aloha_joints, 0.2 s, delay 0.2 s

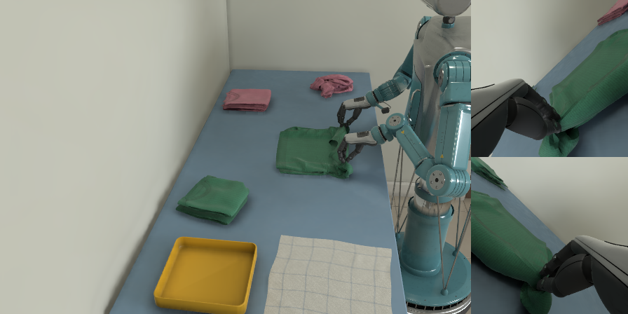R joints 12 38 -61 137 -30 -82 68, 363 -131 60, 34 0 -94, 94 1 34, 0, tips 15 36 125, 22 51 126, 4 49 127. L joints 6 37 -55 138 -31 -80 64, 360 141 60, 34 1 -94, -94 -1 -34, 0, tips 15 -38 125, 22 -51 126, 5 -50 126. Torso joints 317. Base. Camera 441 1649 966, 18 -84 -52, -98 -18 -4
[0.106, 0.643, -0.960, 2.410, -0.546, -1.402, 1.125, 0.00, 0.015, -0.038, 0.125, 0.022, -0.051, 0.126, 0.005, -0.050, 0.126, 0.216, 0.667, -1.067, 2.392, -0.524, -1.432, 1.184, 0.00, 0.015, 0.036, 0.125, 0.022, 0.051, 0.126, 0.004, 0.049, 0.127, 0.317, 0.000, 0.000, 0.000]

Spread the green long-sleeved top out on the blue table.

[0.013, 0.663, -1.001, 2.373, -0.667, -1.342, 1.204, 0.00, 0.020, -0.075, 0.106, 0.019, -0.026, 0.113, 0.005, -0.039, 0.119, 0.128, 0.686, -1.111, 2.359, -0.641, -1.381, 1.256, 0.00, 0.020, 0.074, 0.107, 0.018, 0.028, 0.113, 0.005, 0.035, 0.118, 0.317, 0.000, 0.000, 0.000]
